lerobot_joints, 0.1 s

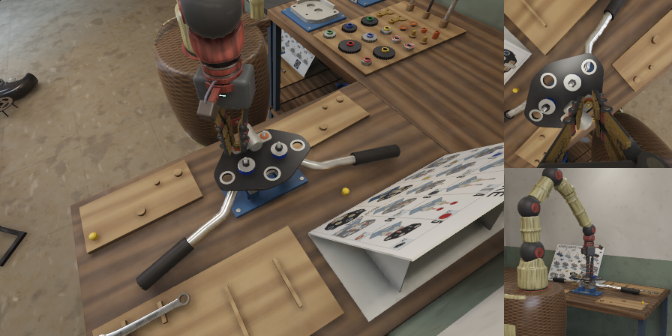R joints 13 -4 35 111 0 39 -155, 446 -95 992, -1 0 -100, -62 -79 1, 18. Torso joints 245. Camera 807 -197 1422, -54 20 -82, 43 90 -7
{"j1.pos": 12.9, "j2.pos": -4.0, "j3.pos": 35.1, "j4.pos": 110.5, "j5.pos": -0.2, "j6.pos": 38.6, "j7.pos": -154.8, "grip.pos": 14, "t1.pos": 244.9}

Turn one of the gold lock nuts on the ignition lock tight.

{"j1.pos": 12.8, "j2.pos": -4.0, "j3.pos": 35.0, "j4.pos": 110.5, "j5.pos": -0.2, "j6.pos": 38.7, "j7.pos": -154.1, "grip.pos": 6, "t1.pos": 244.9}
